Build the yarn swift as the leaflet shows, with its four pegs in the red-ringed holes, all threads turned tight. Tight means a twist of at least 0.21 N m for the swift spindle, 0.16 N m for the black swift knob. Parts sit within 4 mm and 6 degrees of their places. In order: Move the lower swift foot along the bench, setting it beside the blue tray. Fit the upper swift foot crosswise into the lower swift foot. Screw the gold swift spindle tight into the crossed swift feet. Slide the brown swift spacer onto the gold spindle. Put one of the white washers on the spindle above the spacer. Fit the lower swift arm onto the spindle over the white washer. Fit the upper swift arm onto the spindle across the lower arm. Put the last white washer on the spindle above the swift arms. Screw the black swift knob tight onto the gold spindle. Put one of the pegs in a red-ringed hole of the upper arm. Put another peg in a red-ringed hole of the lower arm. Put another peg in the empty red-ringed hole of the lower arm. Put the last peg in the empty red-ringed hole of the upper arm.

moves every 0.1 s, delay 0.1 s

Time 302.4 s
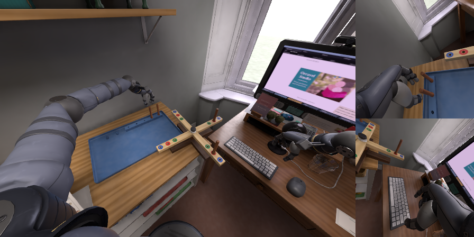C543 R613621321500600500500500600042t515508624i515586625m507544574r490540566l478539559e638552223 L451626418500600500456500410032t515477625i524430626m506430626r490460566l479461559e410566323 E517543

hold
hold
hold
hold
L501510500
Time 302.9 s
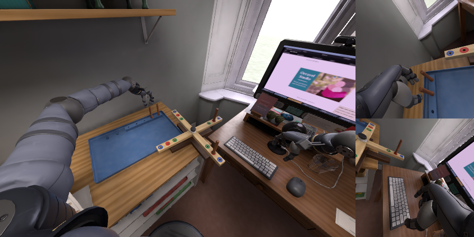C543 R613620321500600500500500600042t515508624i515586625m507544574r490540566l478539559e638552223 L450627418500600500456500410032t515477625i524430626m506430626r490460566l479461559e410567323 E517543

L501521500
L501529500
L501529501
L500524500
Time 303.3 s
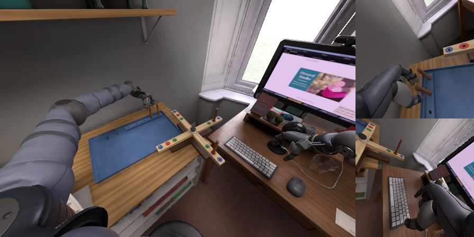C543 R613620321500600500500500600042t515508624i515586625m507544574r490540566l478539559e638552223 L451635418500600500456500410032t515477625i524430626m506430626r490460566l479461559e412571324 E517543

L500516500
L500507500
hold
hold
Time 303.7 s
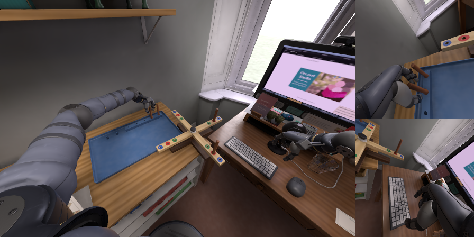C543 R613620321500600500500500600042t515508624i515586625m507544574r490540566l478539559e638552223 L451642418500600500456500410032t515477625i524430626m506430626r490460566l479461559e414575324 E517543

Lt500494500i500507500m500505500
Lm500506500
Lt500494500i500508500m500506500
Lt500494499i500508499m500506499
Li500508499m500506499
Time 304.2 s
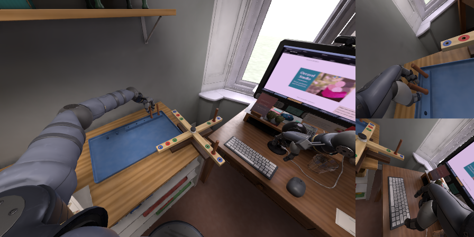C543 R613620321500600500500500600042t515508624i515586625m507544574r490540566l478539559e638552223 L451642418500600500456500410020t515471625i524437626m506436626r490460566l479461559e414575324 E517543

Lt500495500i500507500m500505500
Li500505500m500504500
Lt500502500i499506499m500505500
Lt501496499i499503499m500502499
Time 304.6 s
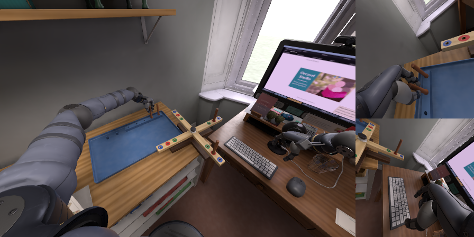C543 R613620321500600500500500600042t515508624i515586625m507544574r490540566l478539559e638552223 L451642418500600500456500410009t515467625i525444626m506442626r490460566l479461559e414575324 E517543

Lt501488496i498505498m500504498r500500498l500500498
Lt502479493i498506497m499505497r500500497
Li498508496m499507496l501500497
Li498509497m499509496r500500497
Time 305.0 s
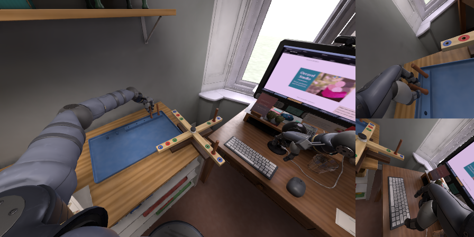C543 R613620321500600500500500600042t515508624i515586625m507544574r490540566l478539559e638552223 L451642418500600500456500410007t515466624i524446626m506443625r490460564l479461558e414575324 E517543

Li498510497r500500497l501499497
Li498509497
L500496500r500500497l500500498
L500492500l500500498
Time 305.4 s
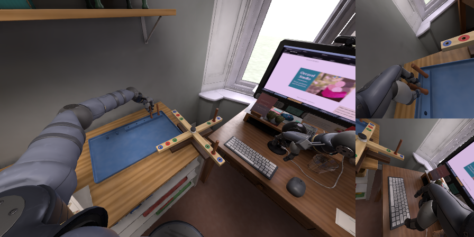C543 R613620321500600500500500600042t515508624i515586625m507544574r490540566l478539559e638552223 L451642418500600500456500410005t515465624i524447625m506443625r491460561l479460555e414575324 E517543

L500488500r499499497l500500498
L500486499e497490502
L500487499
L499488500r500499499l500499499
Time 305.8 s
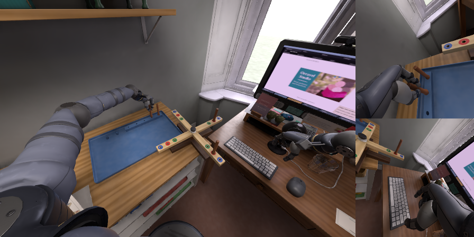C543 R613620321500600500500500600042t515508624i515586625m507544574r490540566l478539559e638552223 L451638418500600500456500410005t515465624i524448625m506443625r490459558l479460552e413572324 E517543

L500493500499500500500
hold
Lt501483494m500510495r500499499l500499499
hold
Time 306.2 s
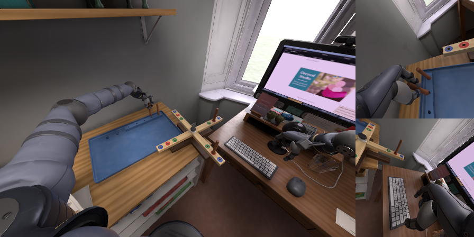C543 R613620321500600500500500600042t515508624i515586625m507544574r490540566l478539559e638552223 L451634418500600500456500410005t515465624i524448625m506443625r490458557l478459552e412570324 E517543

hold
L501490497t501487496i498505498m500507497r500499499
L504480492t501489497i498504498m500506497
L510474480500499500500t501491498i499503499
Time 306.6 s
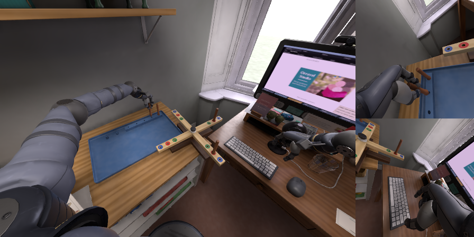C543 R613620321500600500500500600042t515508624i515586625m507544574r490540566l478539559e638552223 L451633417500600500456500410005t515465624i524448625m506443625r490457556l478458551e411569324 E517543

L516474467500498499500t501492498m500505498
L520477458500498499500t500493498
L523482454500498500500t500494498i499503499r499500501
Re500500499 L525486452500498500500m500504498l500500501e481488486
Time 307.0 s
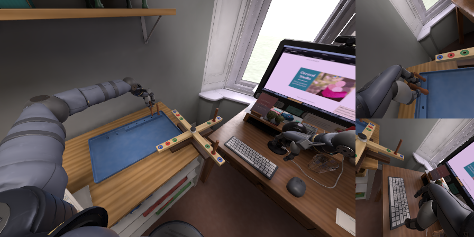C543 R613620321500600500500500600042t515508624i515586625m507544574r490540566l478539559e638552223 L457622405500600500458500409006t515465624i524447626m506442625r490457555l478458551e401562318 E517543

L525488452500498499500t500495498r500500501e485489488
L525489451499498499500r500500501
L525489451499498499500t500495499i499502499l501501501
L525490451499498500500r500501501
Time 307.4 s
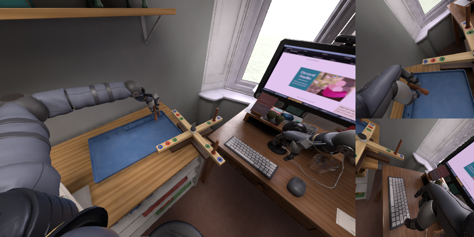C543 R613620321500600500500500600042t515508624i515586625m507544574r490540566l478539559e637551223 L468617384501600501461501408006t515466624i524447626m506442625r490457557l478458552e394558312 E517543

L525492452500498500500
L526494452500498500500
L525496452499498499500r500500501l500500501
L523502455499498499500e508498507
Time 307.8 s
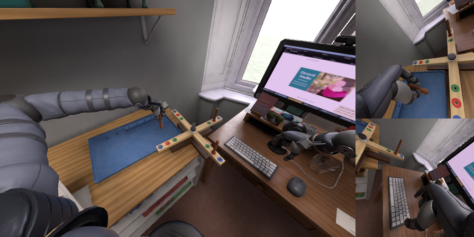C543 R613620321500600500500500600042t515508624i515586625m507544574r490540566l478539559e638551223 L478613363501600502464502407007t514466624i524447625m506442625r490458558l478459552e393557312 E517543

L519509462499498500500
L513515475
L506517488
L502511496
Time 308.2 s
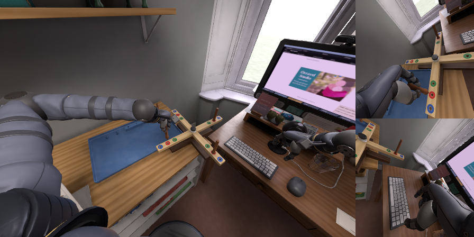C543 R613620321500600500500500600042t515508624i515586625m507544574r490540566l478539559e637551223 L486616348502600501466502406007t514466624i524447625m506442625r490458559l478459553e397558315 E517543

L500504499
hold
hold
hold
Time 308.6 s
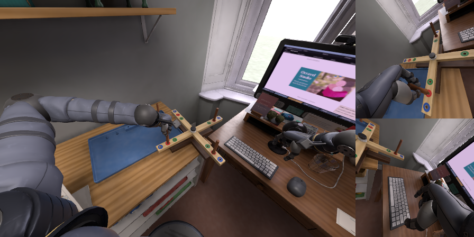C543 R613620321500600500500500600042t515508624i515586625m507544574r490540566l478539559e638551223 L487619346502600501466501406007t514466624i524447625m506442625r490458559l478459553e397559315 E517543

hold
L500501501
L500502501500500501500
L500503501499500502500
L500504500
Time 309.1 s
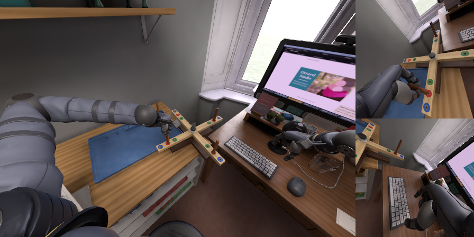C543 R613620321500600500500500600042t515508624i515586625m507544574r490540566l478539559e638551223 L487619347501600501466501406007t514466624i524447625m506442625r490458559l478459553e398559316 E517543

L500506500
L500509499
L500510500
L500509500
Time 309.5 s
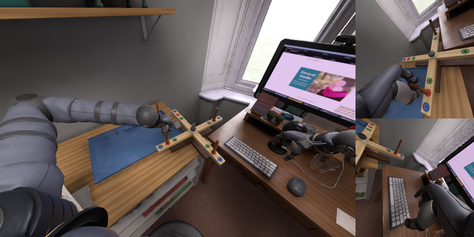C543 R613620321500600500500500600042t515508624i515586625m507544574r490540566l478539559e637551223 L487622347500600500466500406007t514466624i524447625m506442625r490458559l478459553e398560316 E517543

L500507500
L500505500
hold
hold
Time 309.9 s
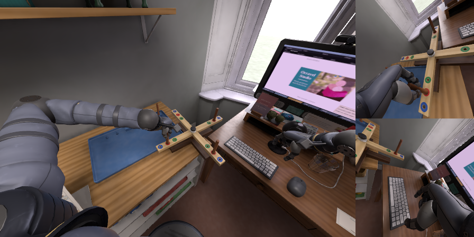C543 R613620321500600500500500600042t515508624i515586625m507544574r490540566l478539559e637551223 L487625347500600500466500406007t514466624i524447625m506442625r490458559l478459553e399562316 E517543

L500500500
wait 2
Lt500497499i500501500m500502499
Lt500499500i500501500m500501500
Lt500502500i500499500m500499500
Lt500503500i500497500m500497500
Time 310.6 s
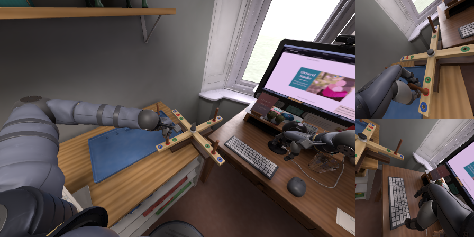C543 R613620321500600500500500600042t515508624i515586625m507544574r490540566l478539559e637551223 L487625347500600500466500406007t514466624i524446626m506442625r490458559l478459553e399562316 E517543

Lt500504500i500495500m500496500
Lt500507500i500488500m500492500r500500502l500500501
Lt501508500i500486500m500491500r500502503l501502503
Lt501505500r500502504
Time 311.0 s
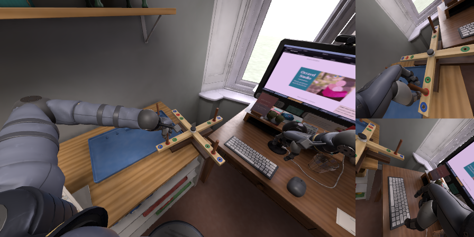C543 R613620321500600500500500600042t515508624i515586625m507544574r490540566l478539559e637551223 L487625347500600500466500406017t514471625i524440626m506437625r490458559l478459553e399562316 E517543

Lr500502503l500500502
Lr500501503l500500502
Li499500500r500500502
Lr500500502l501501502
Ll501500502
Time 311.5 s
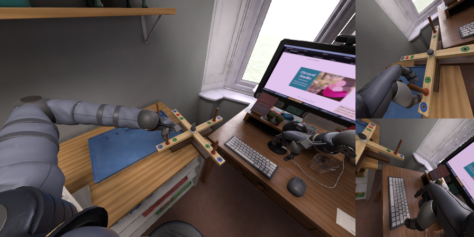C543 R613620321500600500500500600042t515508624i515586625m507544574r490540566l478539559e637551223 L487625347500600500466500406031t515476625i524430626m506430625r490460565l478461558e399562316 E517543

Lr500499501
Lr500499501
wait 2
L499491499
L499480499
L500470500e497484498
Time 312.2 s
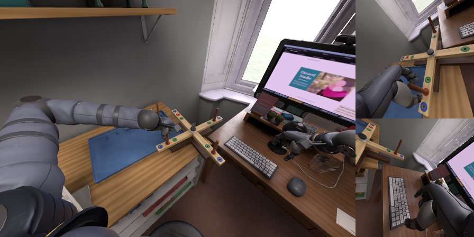C543 R613620321500600500500500600042t515508624i515586625m507544574r490540566l478539559e637551223 L487624347500600500466500406031t515476625i523430626m506430625r490460566l479461559e398561316 E517543

L500465503
L496468516500498500500
L491476530500495500500
L487487542500493500500
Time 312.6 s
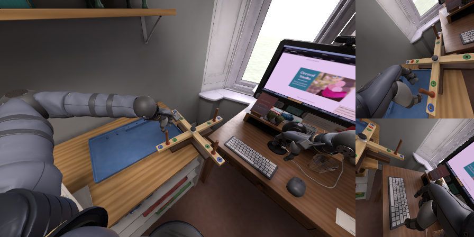C543 R613620321500600500500500600042t515508624i515586625m507544574r490540566l478539559e637551223 L486611350500600500467500406031t515476625i523430626m506430625r490460566l479461559e397556315 E517543

L485497548500493500500
L485504549500493500500e505501504
L485506549500493500500e508500506
L486506549500493500500e511501508
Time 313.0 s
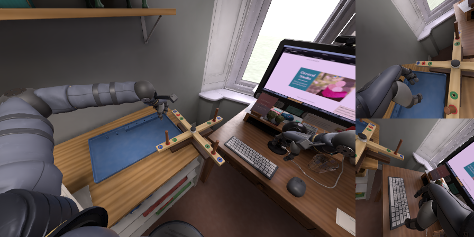C543 R613620321500600500500500600042t515508624i515586625m507544574r490540566l478539559e638551223 L480608369500600499477500403031t515476625i523430626m506430625r490460566l479461559e399555316 E517543

L485507549501492500500e513502509
L485508549501492500500
L485509549501493500500
L486510548501493500500
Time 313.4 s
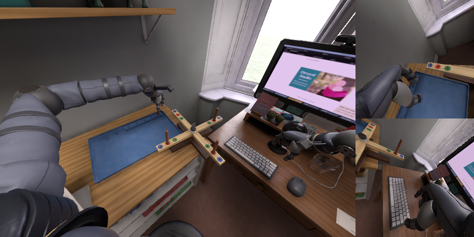C543 R613620321500600500500500600042t515508624i515586625m507544574r490540566l478539559e637551223 L474611390500600499488499401031t515476625i523430626m506430625r490460566l479461559e404555320 E517543

L486512547501493500500
L486513548501493500500
L486514547501493501500e532508514
L488518541501493501500e534509513
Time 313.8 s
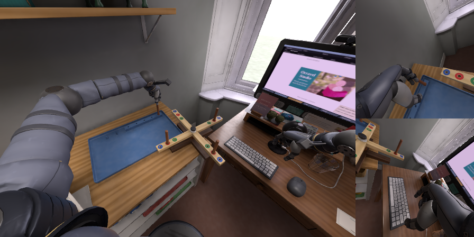C543 R613620321500600500500500600042t515508624i515586625m507544574r490540566l478539559e638551223 L468615411501600499498499400031t515476625i523430626m506430625r490460566l479461559e414559326 E517543

L491520533501495500500
L494521521501497500500
L497517511501498500500
L499510503
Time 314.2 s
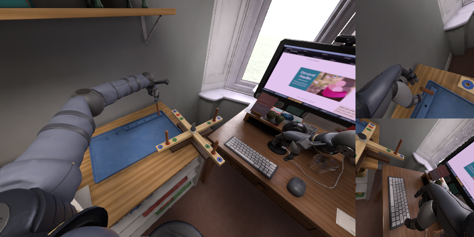C543 R613620321500600500500500600042t515508624i515586625m507544574r490540566l478539559e637551223 L463624425500600499506499400031t515476625i523430626m506430625r490460566l479461559e427564330 E517543

L500504500
hold
hold
hold
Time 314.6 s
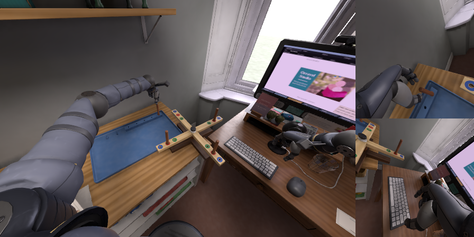C543 R613620321500600500500500600042t515508624i515586625m507544574r490540566l478539559e638551223 L463627426500600500507500400031t515476625i523430626m506430625r490460566l479461559e429566330 E517543

L500510500
L500521500
L501528500
L500529500
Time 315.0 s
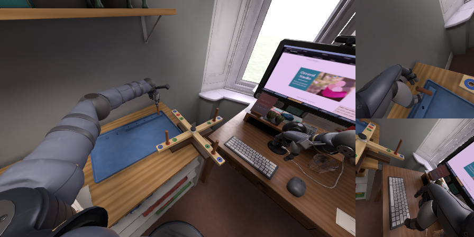C543 R613620321500600500500500600042t515508624i515586625m507544574r490540566l478539559e638551223 L463633426500600500507500400031t515476625i523430626m506430625r490460566l479461559e430568330 E517543

L500524500
L500515500
L500507500
hold
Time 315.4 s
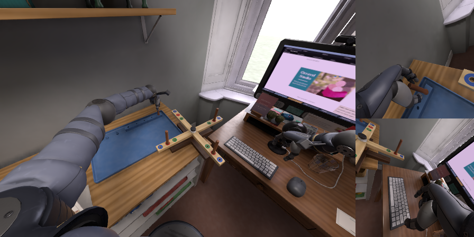C543 R613620321500600500500500600042t515508624i515586625m507544574r490540566l478539559e637551223 L463641426500600500507500400031t515476625i523430626m506430625r490460566l479461559e432574330 E517543

hold
Lt500495500i500505500m500504500
Li500506500m500505500
Lt500495500i500506500m500505500
Lt500495500i500506500m500505500
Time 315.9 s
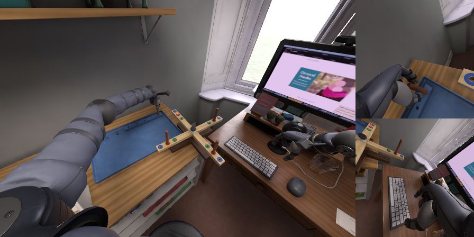C543 R613620321500600500500500600042t515508624i515586625m507544574r490540566l478539559e637551223 L463642426500600500507500400024t515473625i523434626m506433625r490460566l479461559e433574330 E517543

Lt500496500i500506500m500505500
Lt500496500i500507500m500505500
Lt500495500i500507500m500505500
Lt500495500i500507500m500505500
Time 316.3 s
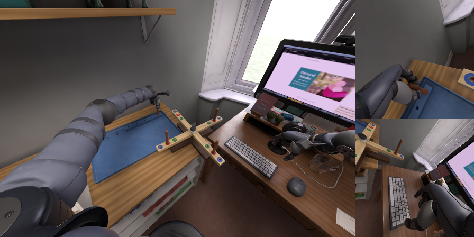C543 R613620321500600500500500600042t515508624i515586625m507544574r490540566l478539559e637551223 L463642426500600500507500400013t515468625i523441626m506439625r490460566l479461559e433574330 E517543

Lt499500500i500507499m500503500
Lt500493497i499504498m500503498r500500499
Lt501485495i498505497m500506497r500500497l500500498
Lt502481493i498505497m500506496
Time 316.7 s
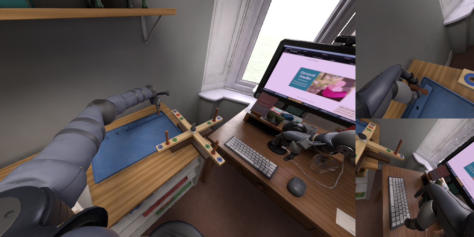C543 R613620321500600500500500600042t515508624i515586625m507544574r490540566l478539559e637551223 L463641426500600500507500400008t515468625i524447626m506442626r490460566l479461559e433574330 E517543

Lt502486496i499505498m500505497r500500497l501500497
Lt502488496m500506497r500500497
L500499499r500500497l501499498
L500496499r500500497l500500498
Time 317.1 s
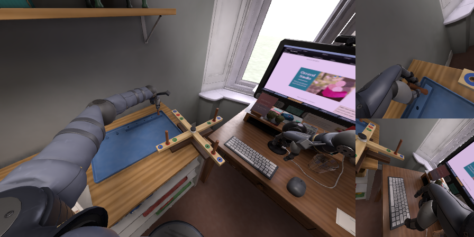C543 R613620321500600500500500600042t515508624i515586625m507544574r490540566l478539559e637551223 L463642426500600500507500400006t515464624i524445626m506441625r490460562l479461556e433574330 E517543

L500492500
L500488500m499507497r500500497l500500498
L499486500
L499486500r500499498l500499498
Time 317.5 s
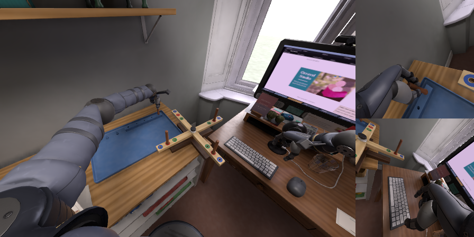C543 R613620321500600500500500600042t515508624i515586625m507544574r490540566l478539559e638551223 L463639426500600500507500400006t516464624i524445626m506441625r490460559l479461554e432573330 E517543

L500489500e499491502
L500493500
Lt500489496r499499499l500499499
hold
